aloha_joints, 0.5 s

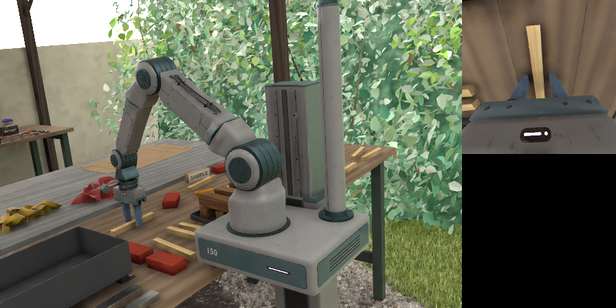R joints 88 48 -5 97 5 35 -97, 42 -542 19, -1 0 -100, 2 -100 0, 44. Torso joints 549. Base. Camera 952 686 585, -74 -63 -24, -63 77 -9
[1.542, 0.839, -0.082, 1.685, 0.093, 0.617, -1.696, 0.40, 0.549, 0.000, 0.000, 0.000]

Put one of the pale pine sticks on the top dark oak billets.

[1.538, 0.840, -0.084, 1.684, 0.096, 0.618, -1.687, 0.11, 0.549, 0.000, 0.000, 0.000]
